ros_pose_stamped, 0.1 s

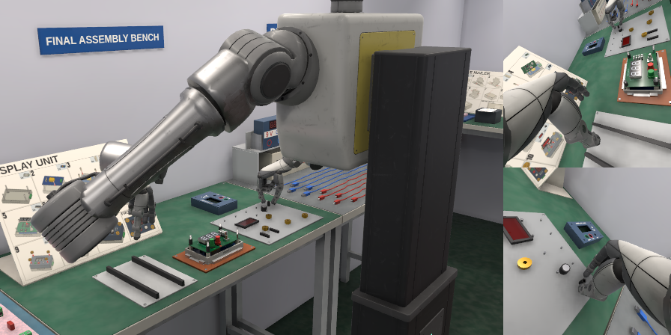R 538 -354 827, 5 3 -100, 91 42 5, 8, tips 16 33 134, 17 68 136, 7 47 80, -11 43 71. L 506 178 909, 0 0 -100, -64 77 0, 84, tips 11 -1 133, 26 -101 135, 7 -101 135, -11 -43 71. Base. Camera -497 898 1418, 64 -72 -28, -75 -66 0
right_pose: {position: {x: 0.5378, y: -0.3539, z: 0.8269}, orientation: {x: 0.537, y: 0.843, z: 0.024, w: 0.013}}
right_gripper: {position: 0.0079}
right_thumb: {thumb_x: 0.0157, thumb_y: 0.0332, thumb_z: 0.1343}
right_index: {index_x: 0.0169, index_y: 0.0676, index_z: 0.1359}
right_middle: {middle_x: 0.0072, middle_y: 0.0470, middle_z: 0.0796}
right_ring: {ring_x: -0.0109, ring_y: 0.0433, ring_z: 0.0714}
left_pose: {position: {x: 0.5061, y: 0.1783, z: 0.9090}, orientation: {x: -0.341, y: 0.940, z: 0.001, w: 0.002}}
left_gripper: {position: 0.0836}
left_thumb: {thumb_x: 0.0105, thumb_y: -0.0011, thumb_z: 0.1334}
left_index: {index_x: 0.0261, index_y: -0.1009, index_z: 0.1352}
left_middle: {middle_x: 0.0073, middle_y: -0.1009, middle_z: 0.1353}
left_ring: {ring_x: -0.0107, ring_y: -0.0433, ring_z: 0.0714}
base: {forward: 0.0000, left: 0.0000, turn_left: 0.000}

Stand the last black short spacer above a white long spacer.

right_pose: {position: {x: 0.5379, y: -0.3539, z: 0.8234}, orientation: {x: 0.537, y: 0.843, z: 0.024, w: 0.014}}
right_gripper: {position: 0.0000}
right_thumb: {thumb_x: 0.0167, thumb_y: 0.0382, thumb_z: 0.1343}
right_index: {index_x: 0.0169, index_y: 0.0606, index_z: 0.1359}
right_middle: {middle_x: 0.0071, middle_y: 0.0472, middle_z: 0.0792}
right_ring: {ring_x: -0.0109, ring_y: 0.0431, ring_z: 0.0709}
left_pose: {position: {x: 0.5060, y: 0.1783, z: 0.9091}, orientation: {x: -0.341, y: 0.940, z: 0.001, w: 0.002}}
left_gripper: {position: 0.0840}
left_thumb: {thumb_x: 0.0107, thumb_y: -0.0012, thumb_z: 0.1335}
left_index: {index_x: 0.0260, index_y: -0.1006, index_z: 0.1352}
left_middle: {middle_x: 0.0073, middle_y: -0.1011, middle_z: 0.1353}
left_ring: {ring_x: -0.0107, ring_y: -0.0433, ring_z: 0.0715}
